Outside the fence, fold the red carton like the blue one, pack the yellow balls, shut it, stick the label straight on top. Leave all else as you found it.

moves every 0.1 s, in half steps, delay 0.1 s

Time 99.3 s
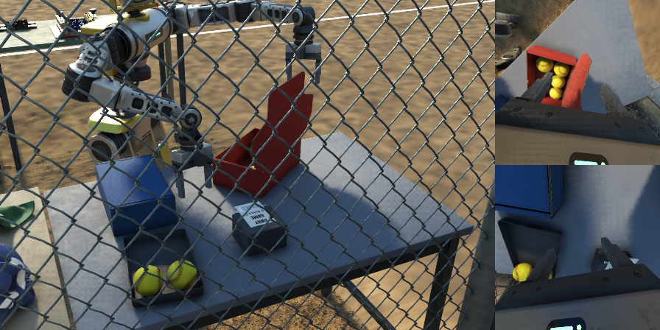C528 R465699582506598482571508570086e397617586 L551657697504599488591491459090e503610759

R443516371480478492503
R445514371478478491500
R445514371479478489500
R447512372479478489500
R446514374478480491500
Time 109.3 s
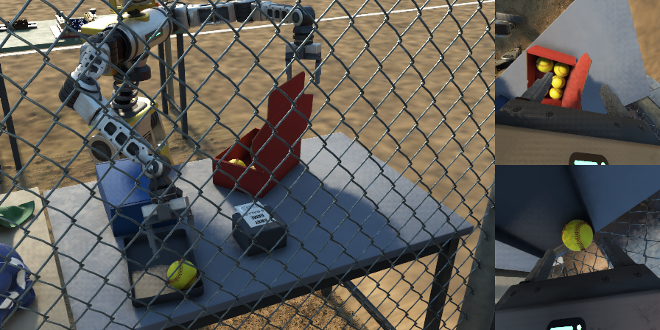C528 R460706525523585452597477507089e395623586 L551657697504599488591491459090e503610759

hold
R504518491
R509538482
R513552475
R515552474
R512544477
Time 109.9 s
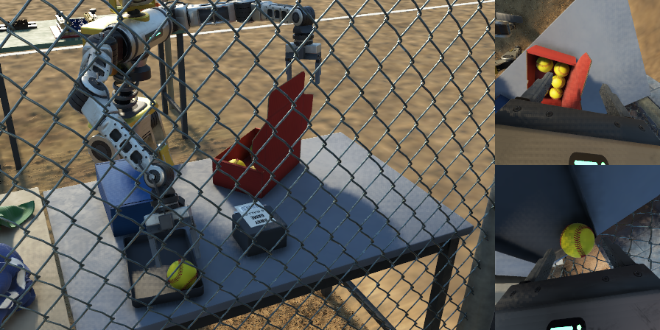C528 R462712522523585453597477507089e402628587 L551657697504599488591491459090e503610759

R509534482
R504518491
hold
hold
R501500498500500500474
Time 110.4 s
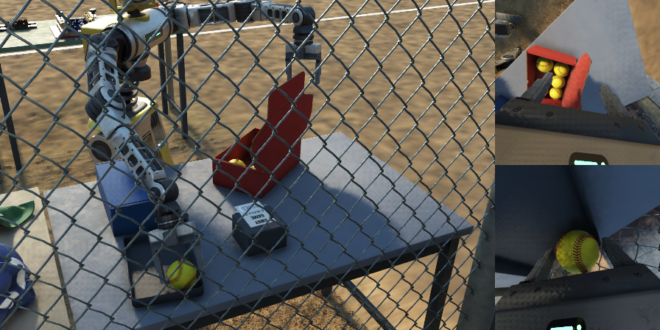C528 R464720518524585453597477507089e410635590 L551657697504599488591491459090e503610759

R501500498
hold
hold
hold
hold
hold
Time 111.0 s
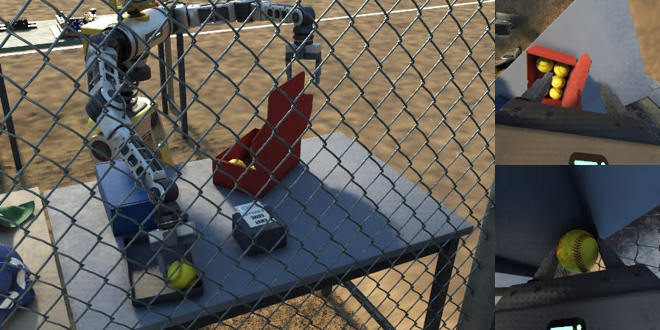C528 R464720518524585453597477507070e410636590 L551657697504599488591491459090e503610759

R500498500500500500504
hold
R498498499
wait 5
R494474515
R487448531
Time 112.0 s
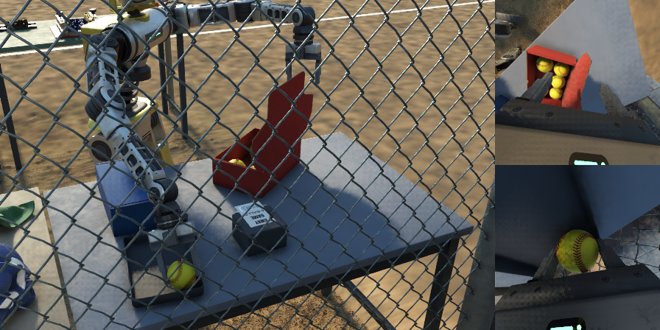C528 R464719518523585453597477507070e410635590 L551657697504599488591491459090e503610759

R480426548
R484420565
R498430588504498502500
R515450610508494506500
R531468625510492508500
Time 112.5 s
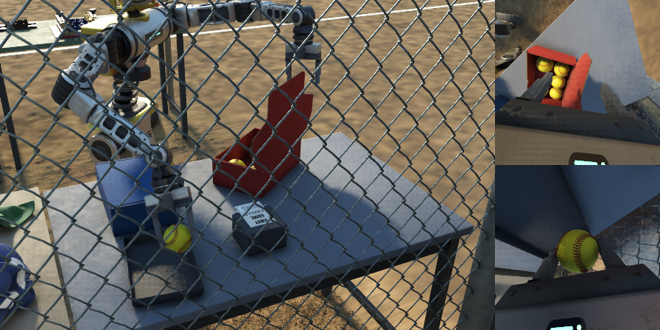C528 R462700539523586455597478508070e388621586 L551657697504599488591491459090e503610759

R536478634509492510500
R539482637511492511500
R538482639511492509500
R540480640511490509500e546486499 Le499500502
R538478639513490512500e562484502
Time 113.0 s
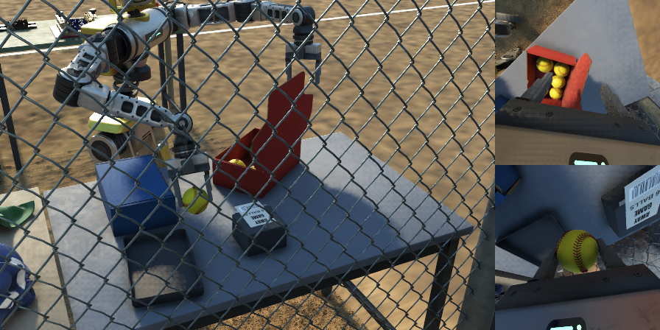C528 R470696571519591463598485513070e391620586 L551657697504599488591491459090e503610759

R538476639514492512500e569484505
R538478639514492512500e582488510
R539478637513492512500e590486518
R541480636513492512500e594486524
R542486634513492512500e600492535
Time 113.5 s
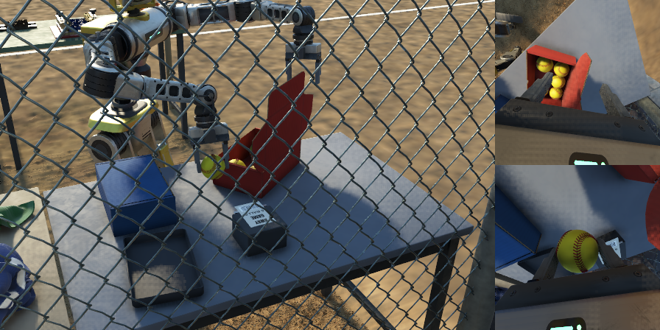C528 R480690607511596475598494519070e410616588 L551657697504599488591491459090e503609759

R547492634514494512500e604496543
R550502631513496512500e607504555
R556506631513496512500e608506568
R557516629513496512500e599516575
R559514626511496511500e589520582
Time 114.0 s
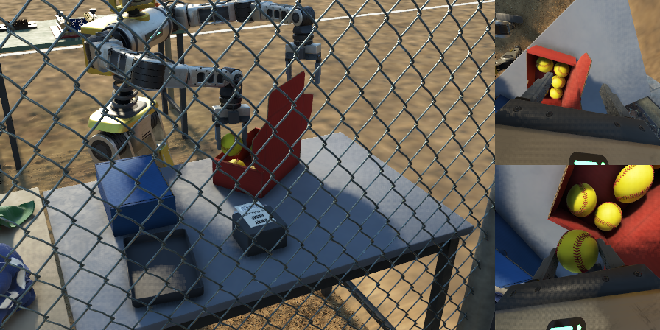C528 R493690643500599486597503524070e438616602 L551657697504599488591491459090e503610759

R553518619511498511500e581524587
R548522609510498508500
R536536582508498506500
R524552553505498504500
R509572525
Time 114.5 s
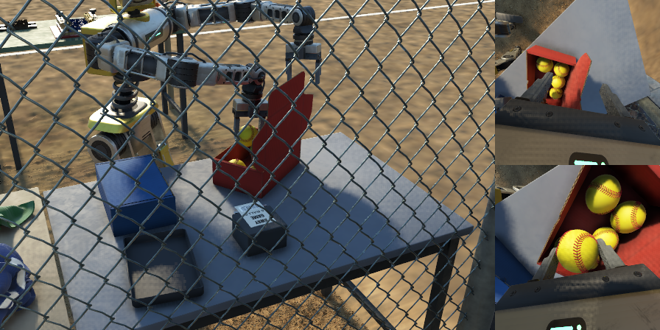C528 R504697670491599494596510526070e457623624 L551657698504599488591491459090e503610759

R499586508
R494580498
R494564493e499528508
R495546496
R496536498500500500510
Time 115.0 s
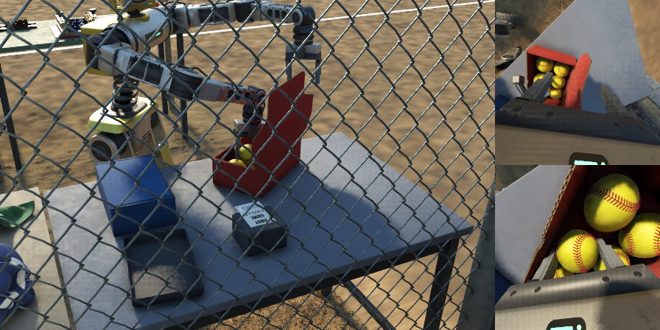C528 R504716671491599494596510526070e459634630 L551657697504599488591491459090e503610759

R498520499
R499506497
hold
hold
R500500500
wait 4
R499502502
hold
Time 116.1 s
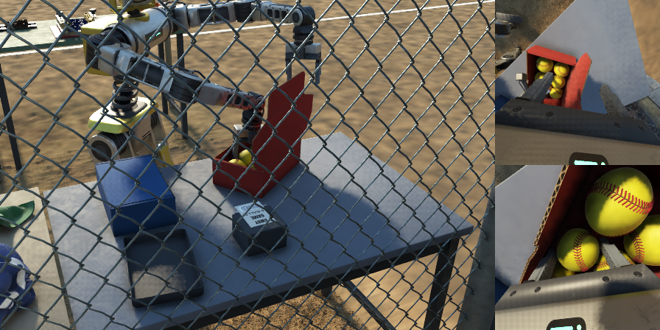C528 R504720671491599495596510526080e459637631 L551657697504599488591491459090e503610759

hold
hold
R502472501
R506440502
R508408501
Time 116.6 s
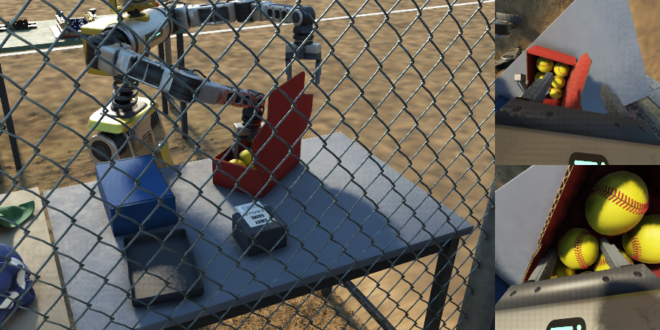C528 R504716672491599495596510527080e459636630 L551657697504599488591491459090e503610759

R507392499501498498497e501438481
R500396478500486494500
R490414457498472488500
R477432430497456481500
R469444412495444474494
